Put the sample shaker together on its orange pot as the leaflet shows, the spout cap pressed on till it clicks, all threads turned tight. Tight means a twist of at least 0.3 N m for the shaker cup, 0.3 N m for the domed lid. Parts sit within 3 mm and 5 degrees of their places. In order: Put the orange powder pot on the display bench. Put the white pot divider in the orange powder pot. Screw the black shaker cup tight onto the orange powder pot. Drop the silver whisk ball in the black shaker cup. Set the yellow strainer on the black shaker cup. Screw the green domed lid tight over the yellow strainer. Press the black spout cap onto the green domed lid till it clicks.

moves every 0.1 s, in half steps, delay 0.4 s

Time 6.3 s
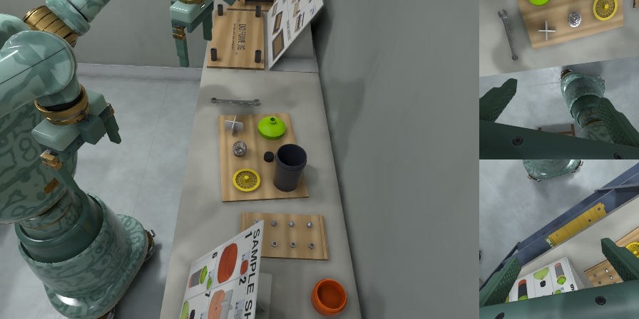C552 R433622339501600500539500592110e386572284 L473620423499600500461500408110e434584482

hold
L498500500 B501500498
B504501494
B508501489
R500500500 B512502483
B516503478
B519503472
B522503468
L500498498 B524504465
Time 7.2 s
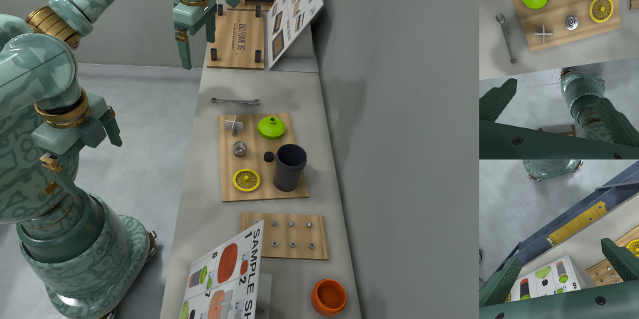C552 R434622337501600499541500591110e387572283 L475620419499600500459500409110e437584480

B526504464
B527504462
B527504462
B526504462
B525503464
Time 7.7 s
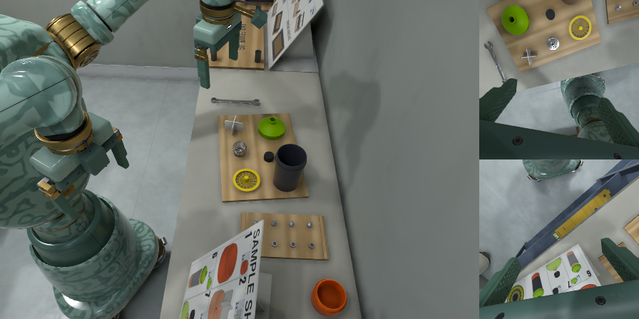C552 R439622324501600499551500586110e386572276 L489620401499600500449500414110e456584467

R498498500 B523503466
B521503470
B518503475
B515502480
B511502485
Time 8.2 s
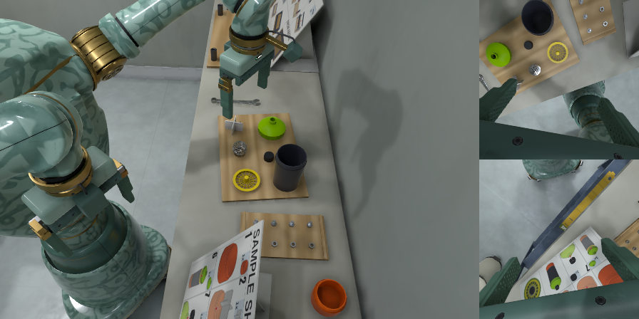C552 R443622308500600499562500578110e384572267 L503620377499600500438500421110e479584446

B506501491
hold
hold
hold
hold
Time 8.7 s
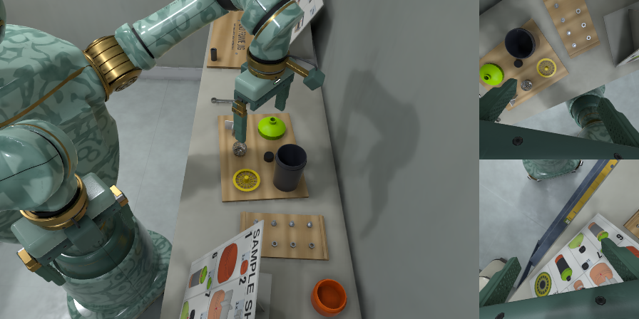C552 R444622298500600500568500573110e382572262 L510620363499600501432500426110e493584432

L510512491497502497500
L520528482491506492500
L537554464485512486500
L553574447479518479496
L564590435474520474500
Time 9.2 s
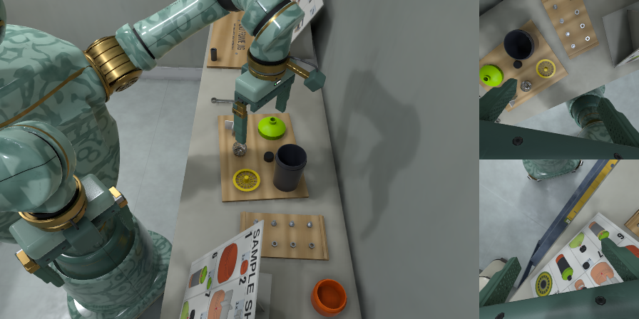C552 R444622297500600499568500573110e382572261 L510620362500600500432500427110e493584431

L567594430469522474500
L566596428468522476500
L566594426467522479497
L560592420469518480500
L554586415474514483500e516542462
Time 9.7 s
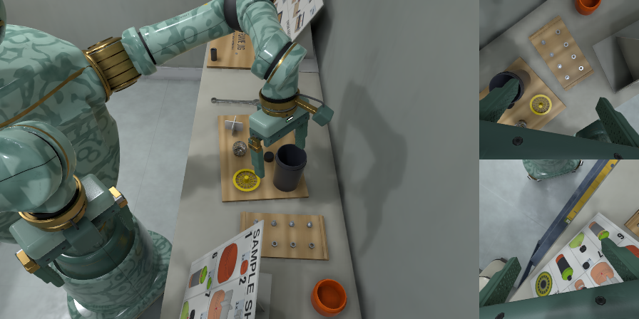C552 R444622298500600499568500573110e382572261 L522638350514598484423500436106e498595430

L547582411480508487500e518534441
L542578408485506490500
L537574408487502491500
L533566413489500493497
L524550432492500494500
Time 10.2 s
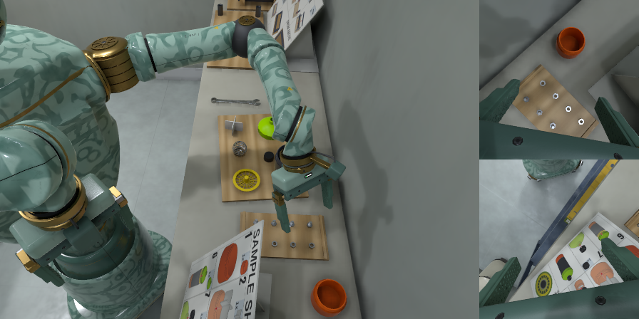C552 R444622298500600499568500573110e382572261 L537662330524588458414499449103e502609424

L516532454494500495500
L506514477
hold
hold
hold
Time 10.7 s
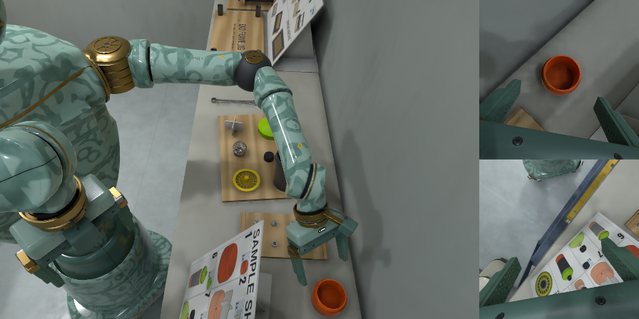C552 R444622297500600499568500573110e382572261 L546679310527583451413500451100e505618405

hold
L503510495500500500497
L507522489500500500495
L513538480
L516546470
L516548470
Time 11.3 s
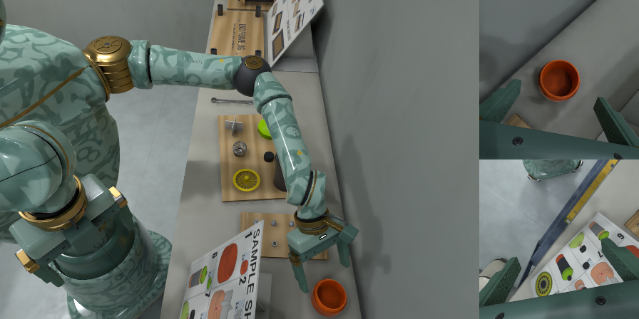C552 R444622298500600499568500573110e382572261 L546680308528582450413500451100e505620402

L515542473
L512532478
L508524485
L504512493
hold
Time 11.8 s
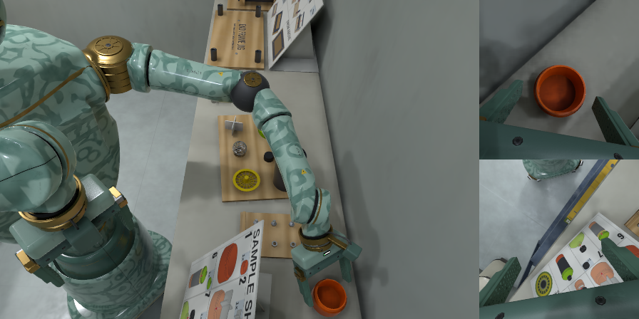C552 R444622297500600499568500573110e382572261 L549690303528582450413500451095e504626394

hold
L498498501500500500474
hold
L500498500
hold
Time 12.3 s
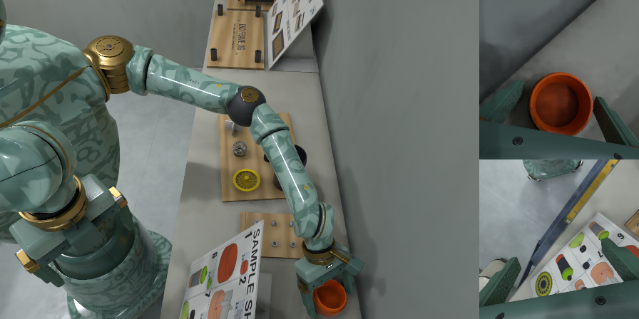C552 R444622298500600499568500573110e382572261 L551696299528582450413500451095e502629388

L499496502
L496484507e504484513
L492466517e508472529
L485440534500502500500e513460552
L475426551500504500500
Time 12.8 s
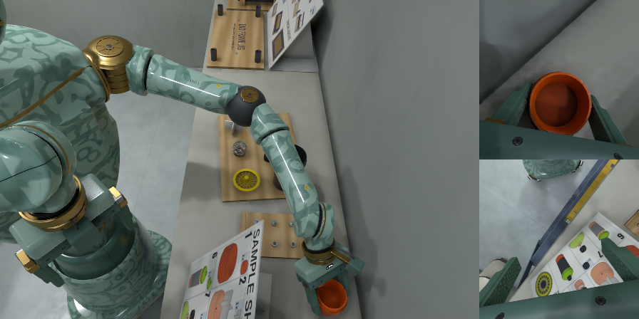C552 R444622298500600499568500573110e382572261 L551696299528582450413500451072e502629388

L461436572500512500500
L444456585500520500500
L433472591501524502500
L425480587501526502500
L414486577501528502500
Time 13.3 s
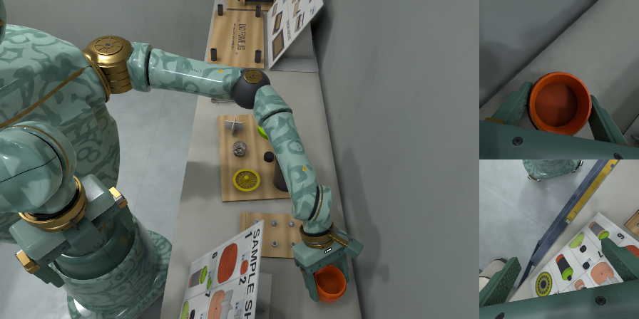C552 R444622297500600500568500573110e382572261 L549687304528582450412500452072e505622398

L405492568501528502500e475490586
L396498558501526502500
L391502547501526502500
L387506542500526500500
L387510540500526500500
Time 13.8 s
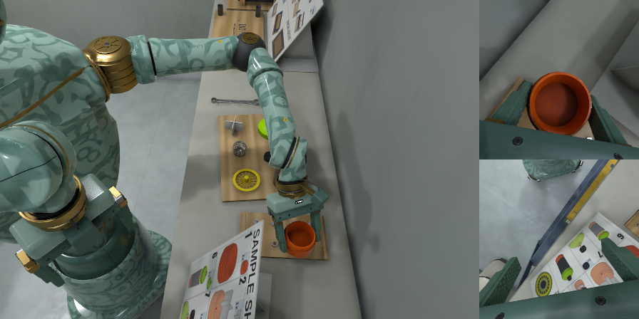C552 R444622298500600500568500573110e382572261 L532677327517582445405500470072e502618426

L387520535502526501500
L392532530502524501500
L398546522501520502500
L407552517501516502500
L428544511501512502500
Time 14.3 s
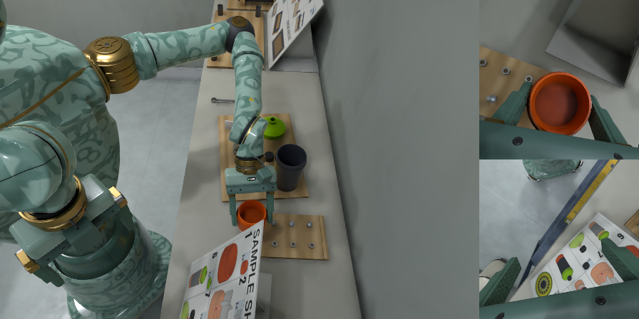C552 R444622298500600500568500573110e382572261 L504677339505582442400501492072e495618442

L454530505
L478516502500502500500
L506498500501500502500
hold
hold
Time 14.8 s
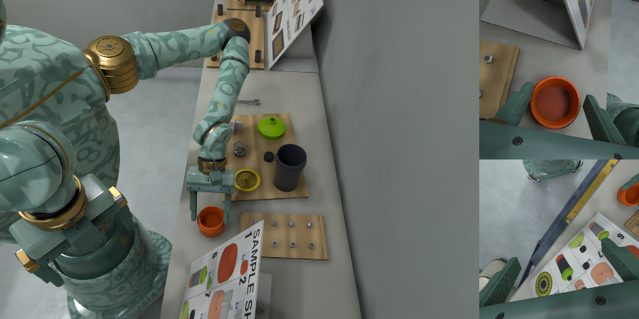C552 R444622298500600499568500573110e382572261 L482687344496582443400500508069e494622445

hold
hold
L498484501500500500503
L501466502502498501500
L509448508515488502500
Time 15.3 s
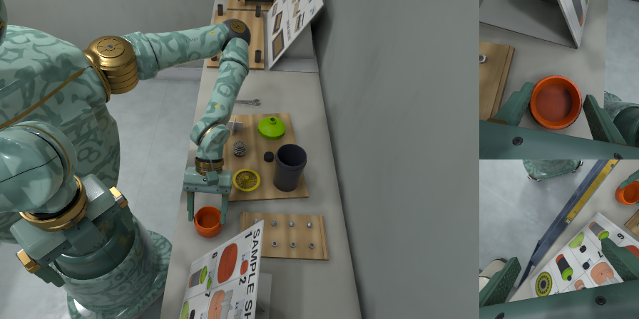C552 R444622298500600499568500573110e382572261 L480688345495582442400501509069e494622445

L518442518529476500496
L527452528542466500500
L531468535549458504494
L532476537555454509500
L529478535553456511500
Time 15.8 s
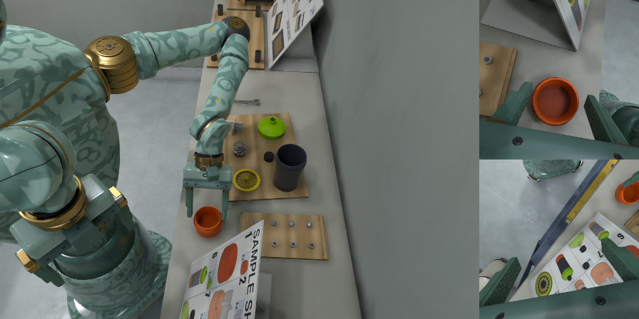C552 R444622298500600499568500573110e382572261 L480684345496583444400500508072e494620445

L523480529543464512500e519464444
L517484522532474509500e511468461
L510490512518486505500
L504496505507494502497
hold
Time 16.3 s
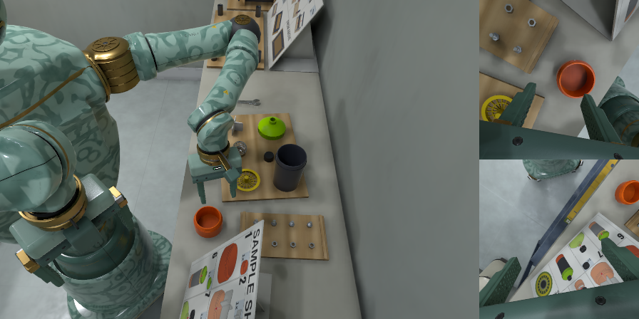C552 R444622298500600499568500573110e382572261 L488673353504599485405499470062e500613433

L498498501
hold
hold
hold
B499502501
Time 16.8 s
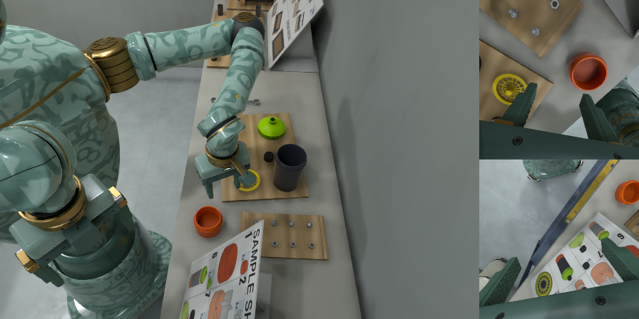C552 R444622298500600499568500573110e382572261 L490671356500600500409500458059e501609428

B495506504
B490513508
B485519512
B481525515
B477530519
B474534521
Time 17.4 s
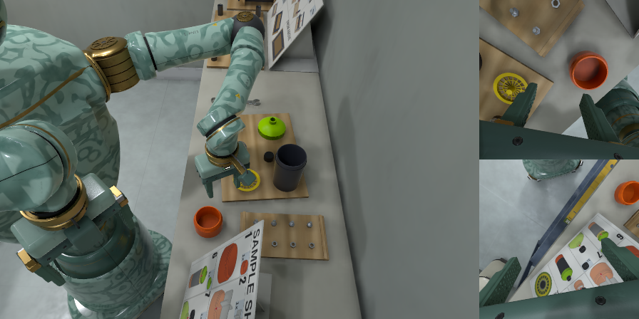C552 R445622299500600500568500574110e382572263 L490671357500600500409500458059e501609430

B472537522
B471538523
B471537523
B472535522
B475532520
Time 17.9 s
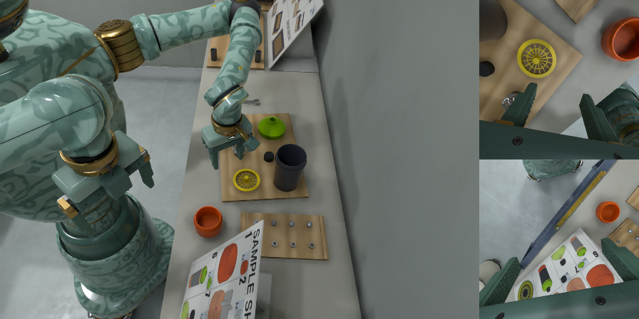C552 R450622320500600500563500577110e390572280 L492671381500600500412500453059e499609454

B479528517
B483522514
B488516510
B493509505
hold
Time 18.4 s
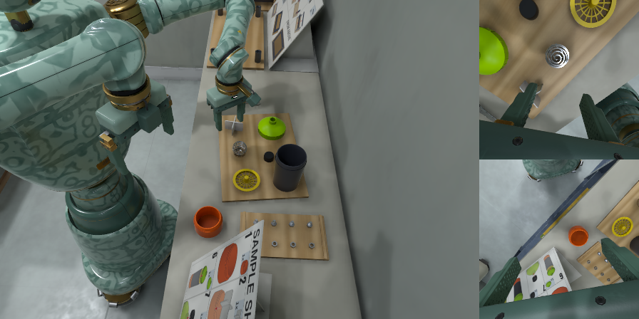C552 R455622350500600499557500582110e399572305 L492671415500600500416500446059e493609487

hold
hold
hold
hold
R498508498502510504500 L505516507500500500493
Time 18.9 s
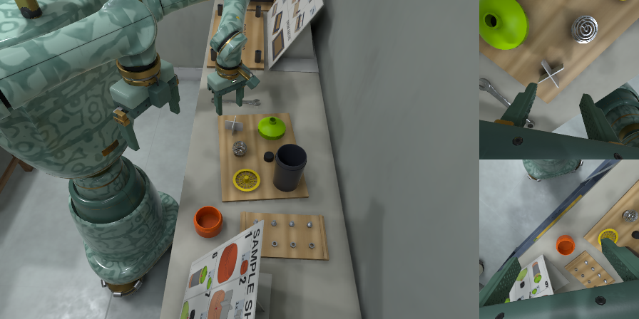C552 R457622362500600499554500584110e401572315 L492671427500600500418499443059e491609500

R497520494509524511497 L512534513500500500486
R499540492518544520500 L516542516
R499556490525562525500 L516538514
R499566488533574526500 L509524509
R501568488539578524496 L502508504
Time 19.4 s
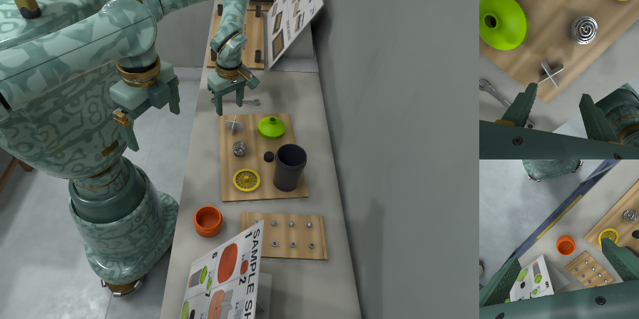C552 R456623361500600500556500583110e401573315 L492672427500600500417500444052e491609500

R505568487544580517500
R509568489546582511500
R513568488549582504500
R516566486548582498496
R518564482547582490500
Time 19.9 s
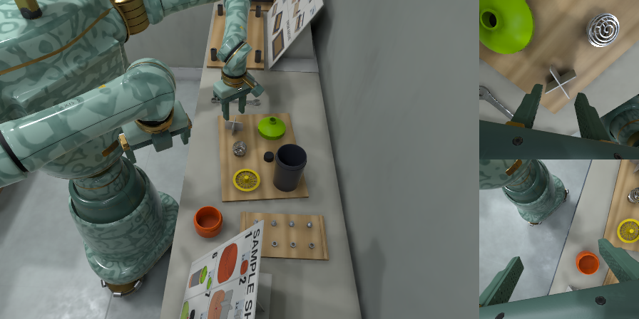C552 R457637359487595529591500541103e402589305 L495680430500600500417500444045e490613502

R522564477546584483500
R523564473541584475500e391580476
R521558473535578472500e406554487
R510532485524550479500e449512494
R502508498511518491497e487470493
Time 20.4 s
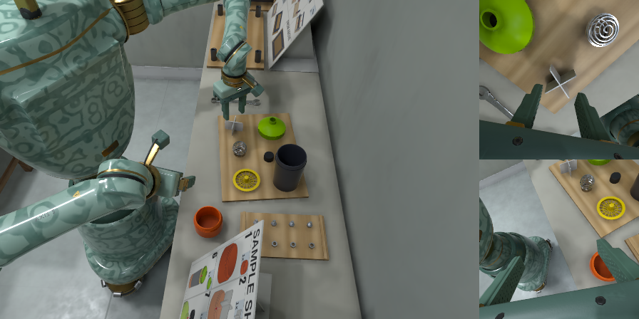C552 R460653355515576563597500476099e384617289 L495680430500600500417500444045e489613502

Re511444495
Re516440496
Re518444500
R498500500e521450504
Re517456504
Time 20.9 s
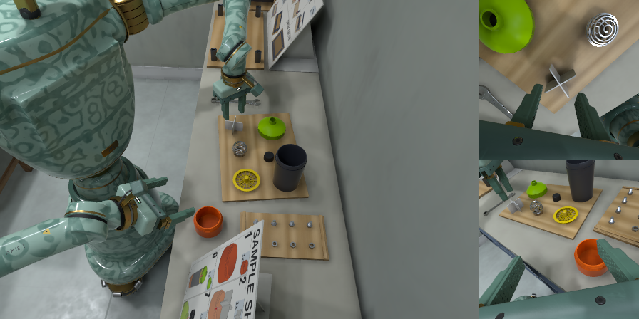C552 R465667350564550558567501425096e366626285 L495680430500600500417500444045e490613502

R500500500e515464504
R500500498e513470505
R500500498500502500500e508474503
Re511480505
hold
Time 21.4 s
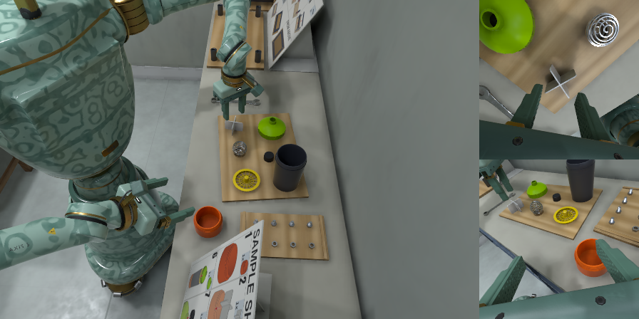C552 R465667350564550558567500426096e371613285 L495680430500600500417500444045e490613502

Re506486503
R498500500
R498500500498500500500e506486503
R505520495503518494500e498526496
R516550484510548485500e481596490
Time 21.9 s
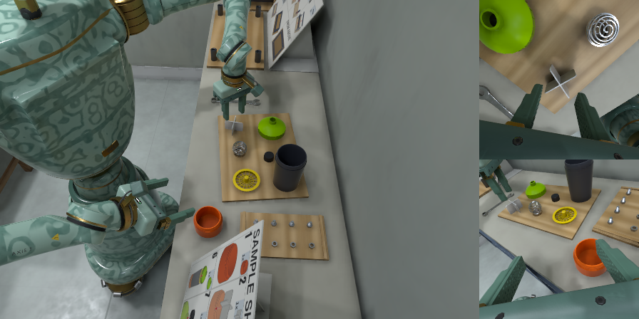C552 R465667350565550558566500425096e373607286 L495680430500600500417500444045e490613502

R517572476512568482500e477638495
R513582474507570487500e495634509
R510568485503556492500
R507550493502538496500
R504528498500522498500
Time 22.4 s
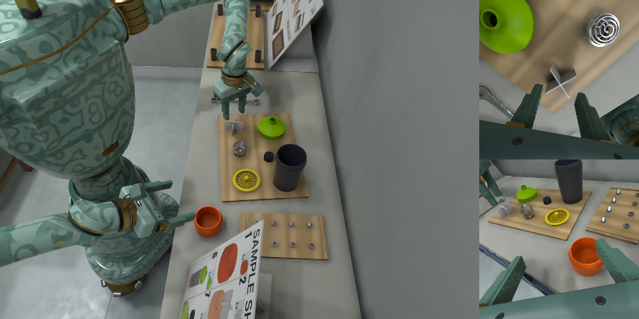C552 R466669349571546553560500420096e373613286 L495680430500600500417500444045e490613502

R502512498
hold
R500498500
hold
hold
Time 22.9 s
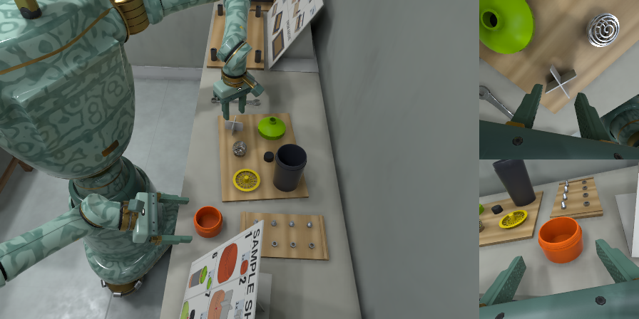C552 R470687345591538515516500401096e374636289 L495680430500600500417500444045e490613502

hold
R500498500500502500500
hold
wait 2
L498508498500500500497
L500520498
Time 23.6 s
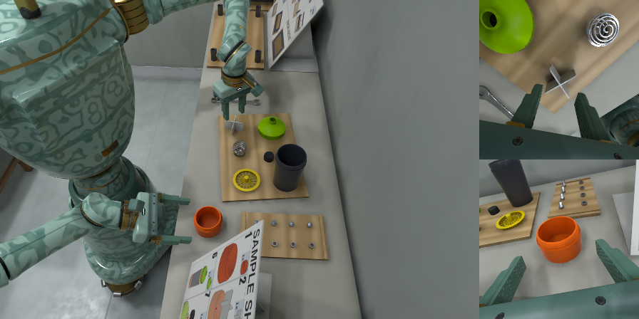C552 R470687345592538513514500401096e375637289 L495680430500600500417500444045e489613502

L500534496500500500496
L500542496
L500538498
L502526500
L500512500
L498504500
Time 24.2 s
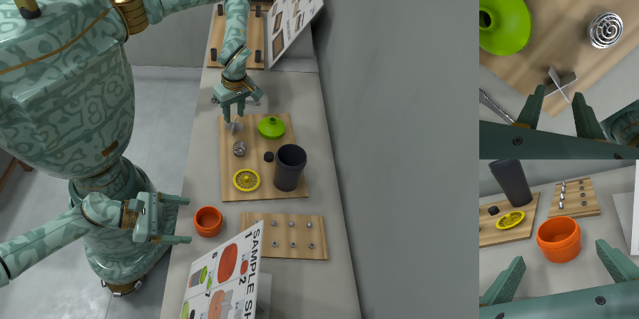C552 R470687345592538513514500401096e375637289 L495684430500600500417500444038e490615501

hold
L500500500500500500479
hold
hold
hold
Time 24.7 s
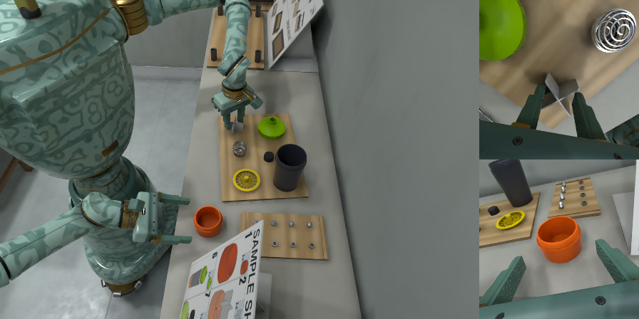C552 R470687345592538513514500401096e375637289 L495690430500600500417500444038e491617500

L498496502
L498482502
L500466498
L497440490
L495426476
